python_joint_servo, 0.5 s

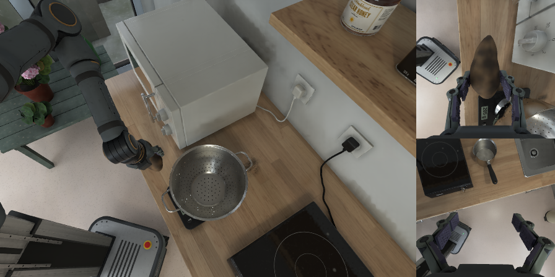R joints 47 5 84 16 -107 156, 662 -205 341, 38 19 -90, 48 -88 2, 106. L joints -49 74 135 31 -78 11, 244 369 97, 3 28 -96, 65 72 23, 59. Torso joints 929. Camera 506 117 833, -12 45 -88, 97 25 0
right.servo_j([0.822, 0.088, 1.458, 0.281, -1.873, 2.725])
right.gripper.move(0.106)
left.servo_j([-0.852, 1.300, 2.359, 0.548, -1.358, 0.195])
left.gripper.move(0.059)
torso.move(0.929)

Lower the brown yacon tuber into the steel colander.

right.servo_j([0.821, 0.088, 1.459, 0.281, -1.872, 2.725])
left.servo_j([-0.637, 1.308, 2.461, 0.673, -1.586, -0.052])
left.gripper.move(0.050)
torso.move(0.930)
